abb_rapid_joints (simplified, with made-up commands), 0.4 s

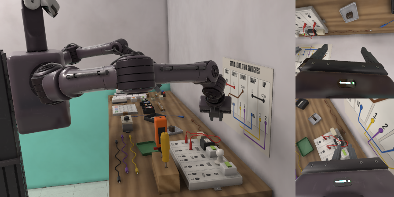R joints 105 55 -111 81 -40 24 -101, 664 -233 192, 43 54 -73, 77 -63 -2, 23. L joints 102 59 -91 105 -57 -5 108, 614 189 248, 59 -31 -75, 47 88 0, 110. Torso joints 693. Base. Camera 8 -1151 546, 37 90 -23, 92 -39 -5
T_ROB_R: MoveAbsJ [104.6,54.6,-110.8,81.4,-39.6,24.4,-101.2], v10, fine, tool0;
T_ROB_R: g_MoveTo 22.5;
T_ROB_L: MoveAbsJ [101.7,59.4,-91.5,105.1,-56.9,-5.3,108.2], v10, fine, tool0;
T_ROB_L: g_MoveTo 110.0;
Set_torso [692.6];
Set_base [0.0,0.0,0.0];

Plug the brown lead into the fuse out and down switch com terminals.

T_ROB_R: MoveAbsJ [106.1,54.5,-113.6,81.9,-37.5,24.6,-102.0], v30, fine, tool0;
T_ROB_L: MoveAbsJ [101.7,59.4,-91.5,105.0,-56.8,-5.3,108.2], v10, fine, tool0;
